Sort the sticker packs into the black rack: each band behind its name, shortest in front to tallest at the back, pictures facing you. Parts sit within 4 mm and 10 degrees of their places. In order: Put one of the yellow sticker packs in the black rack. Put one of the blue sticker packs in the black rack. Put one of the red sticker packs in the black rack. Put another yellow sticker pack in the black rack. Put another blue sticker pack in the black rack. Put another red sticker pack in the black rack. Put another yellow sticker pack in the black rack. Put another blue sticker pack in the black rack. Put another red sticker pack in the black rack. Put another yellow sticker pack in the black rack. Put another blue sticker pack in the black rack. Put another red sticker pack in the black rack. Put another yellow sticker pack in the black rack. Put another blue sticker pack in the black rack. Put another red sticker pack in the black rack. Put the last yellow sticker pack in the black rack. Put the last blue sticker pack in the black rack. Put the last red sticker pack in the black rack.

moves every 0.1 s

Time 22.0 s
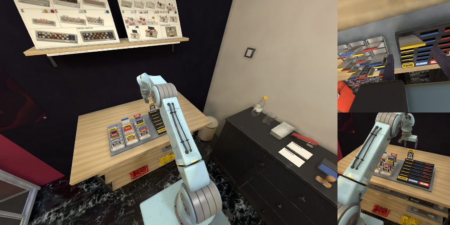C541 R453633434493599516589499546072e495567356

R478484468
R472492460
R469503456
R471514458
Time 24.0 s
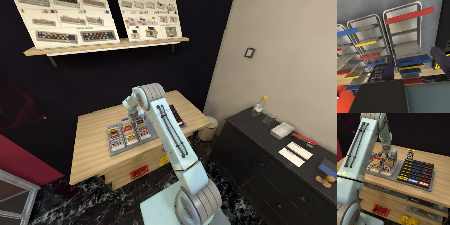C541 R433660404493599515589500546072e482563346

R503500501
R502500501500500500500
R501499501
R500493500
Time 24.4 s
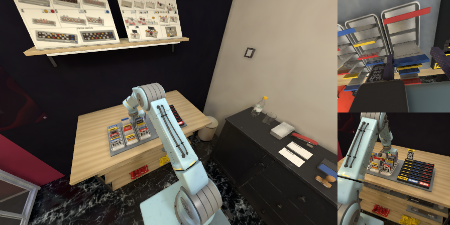C541 R434660404493599515589499546072e482563346

R500486500
R503475501
R506467503
R515462508500500500497
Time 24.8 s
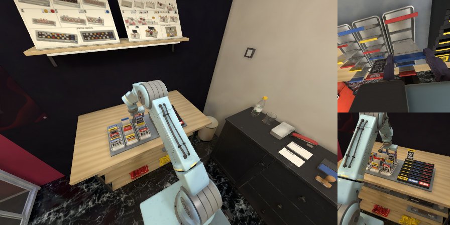C541 R435650405493599515589499546058e485558344

R524462513
R533466519
R538473523
R540480527
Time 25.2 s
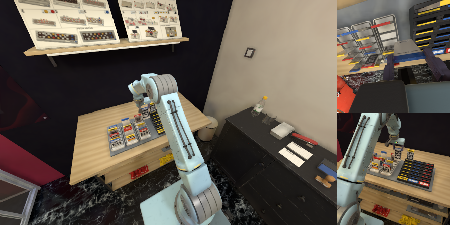C541 R448635413493599515589499546057e495552343

R541484531500500501500
R540488533
R538493535
R535499539
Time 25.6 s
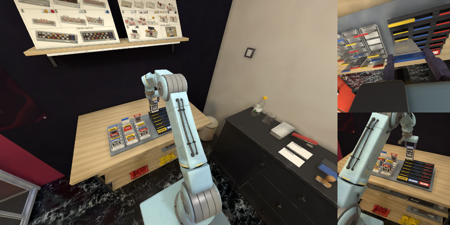C541 R466629427492599515589500546057e504555350

R530504541
R521510538
R511514532500500500500
R503518523
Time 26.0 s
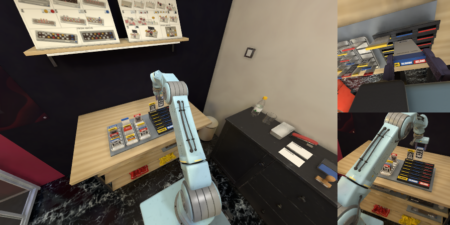C541 R475633444492599515589500546057e507568361

R498520515
R498516507
R499511502
hold
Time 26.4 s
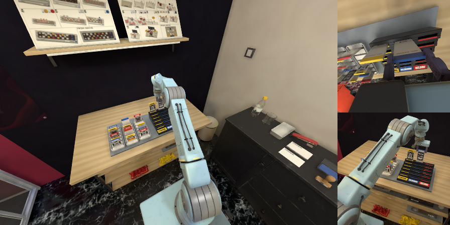C541 R475640448492599515589500546057e506575364

R500501499
hold
hold
hold
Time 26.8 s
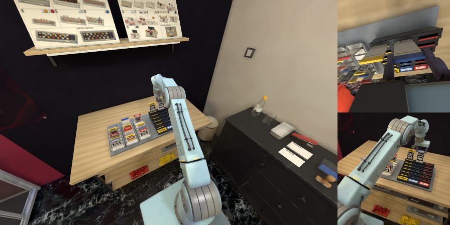C541 R475641447492599515589500546057e506575364

hold
hold
hold
hold
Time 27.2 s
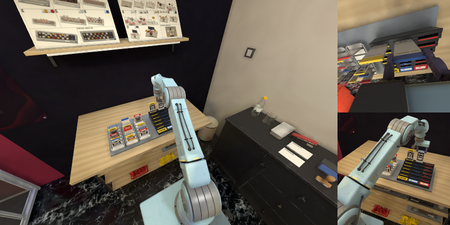C541 R475640447492599515589500546057e506575364

hold
hold
hold
hold
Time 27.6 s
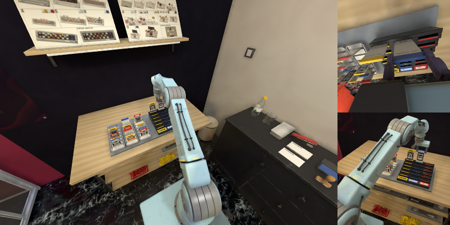C541 R475640447492599515589500546057e506575364

R500494500
R500489500
R500491500
hold
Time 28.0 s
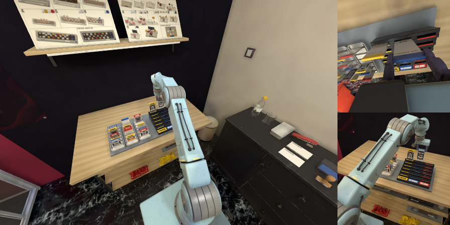C541 R475637448492599515589500546057e506574364

R500502500
R500503500
hold
hold
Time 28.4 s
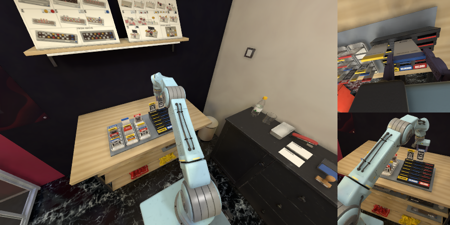C541 R475638447492599515589500546057e506574364

hold
hold
hold
R500501500
R500504500
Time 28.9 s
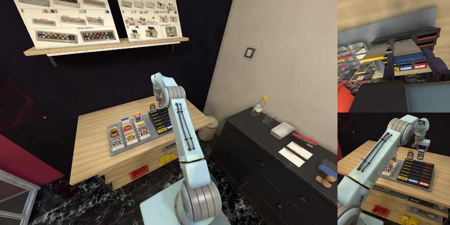C541 R475638448492599515589500546057e506574364

R500509500
R500512500
R500511500
R500509500
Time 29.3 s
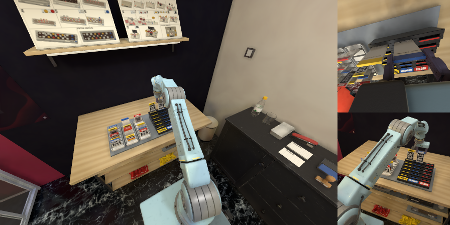C541 R475643448492599515589500546057e506576365

R500505500
hold
hold
R500500499500500500515
R499500499
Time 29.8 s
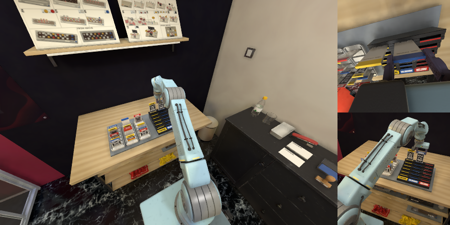C541 R475644447492599515589500546058e506576365

R498499499
R497497499
R498493499
R499487499
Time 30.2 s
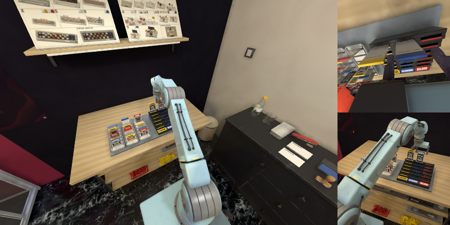C541 R474642447492599515589500546072e506575364

R497475498500503500500
R493465494500508500500
R486461489500519500500
R480461485500531500500e482482484
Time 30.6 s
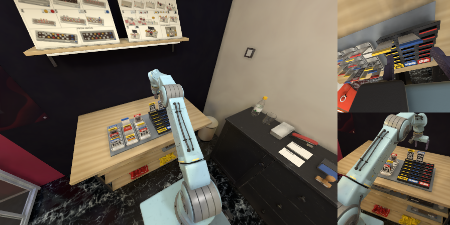C541 R471629444494599516595500532072e502570360

R477470483501538500500e478486484
R478480482501541500500e475491484
R477489481500543500500e473496485
R478495479500542500500e474497487
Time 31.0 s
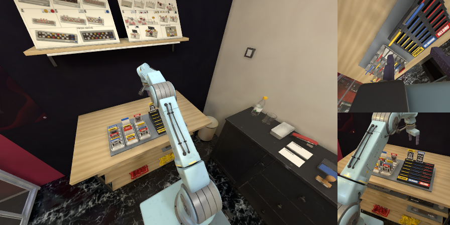C541 R461619436505598518596500472072e492565353

R480501478501542499500
R482504476501543499500
R483506475500543500500
R484508475500543500500
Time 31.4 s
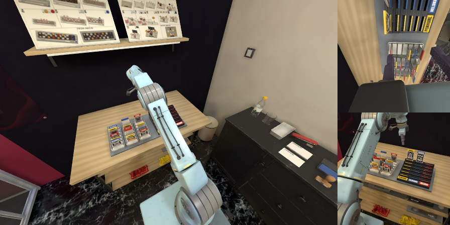C541 R453620426515598512559500420072e481564347

R485510473500543499500
R486511472500542499500
R487512470500542499500
R488514468500543499500
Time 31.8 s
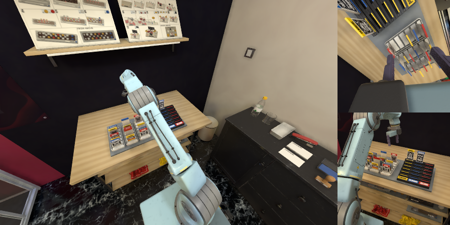C541 R447625414521598500499500400072e473565342

R487516467500543499500
R486516466500542499500
R486518465499542499500
R485522464499541500500
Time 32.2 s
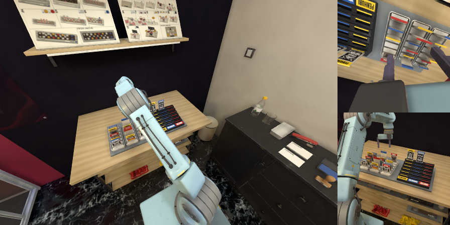C541 R441631400519598489445501416072e467564334

R483527465500535500500
R482530468500527500500
R487529478500516500500e490504491
R494526489500507500500
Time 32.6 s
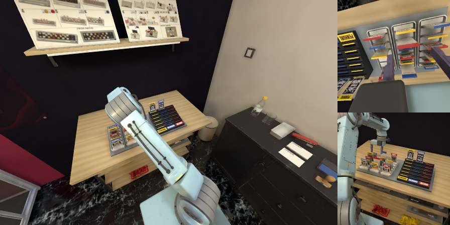C541 R434645385511597481412501452072e461564327

R498518496
R499511499
R500505500500500500500
hold
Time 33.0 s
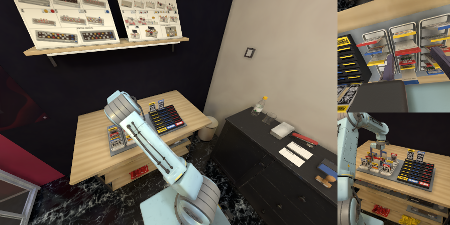C541 R434650384511597480411501454072e459566328

hold
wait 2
R501504500
R503508500
R502516500
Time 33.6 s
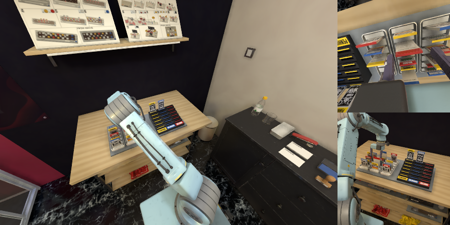C541 R434652384511597480411501454072e459566328

R500521500
R499520499
R498512499
R498506499
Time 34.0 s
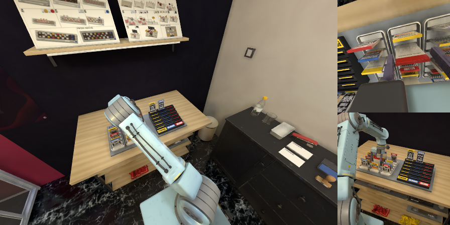C541 R434659384511597480411501454072e457570329

hold
R500500500
hold
R500500500500500500484
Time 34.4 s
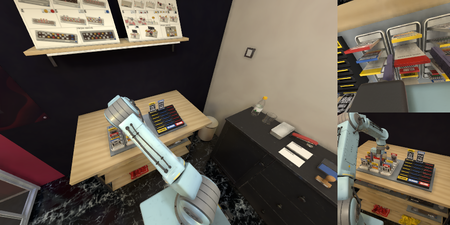C541 R433660384511597480411501454072e457570329

hold
R499500499
hold
R499499500500500500497
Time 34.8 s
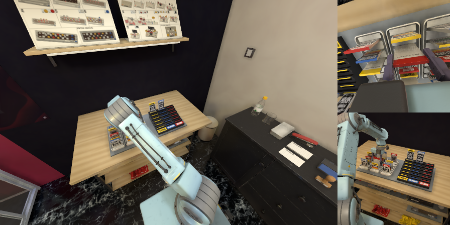C541 R433660384511597480411501454058e456570329

R500493500
R500485500
R501472502500499500500
R504461506500496500500
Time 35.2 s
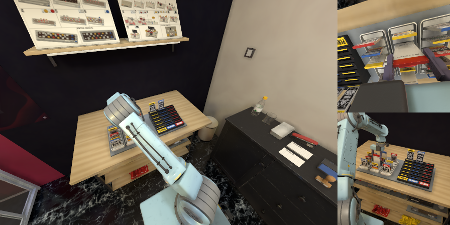C541 R433654384511597480412501453057e458567328

R510453514500489500500
R517450521499480500500
R523453528499470500500
R528458532500462500500
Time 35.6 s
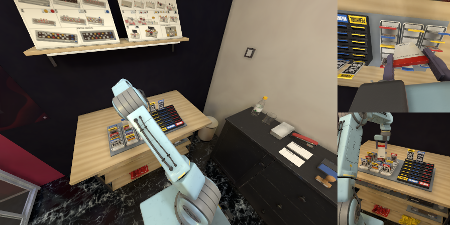C541 R442630394517597485434500424057e466560331

R530466533500459500500
R531472534500457500500
R533477534500455500500
R534480533500455500500
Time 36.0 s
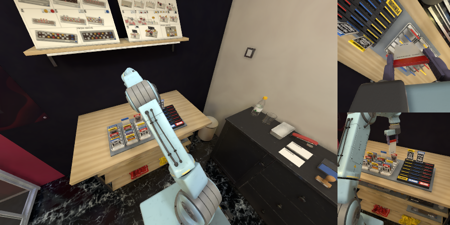C541 R456618409522597499494500400057e476556336

R535484532500456500500
R535487532500455500500
R536491530500456500500
R536494529500456499500
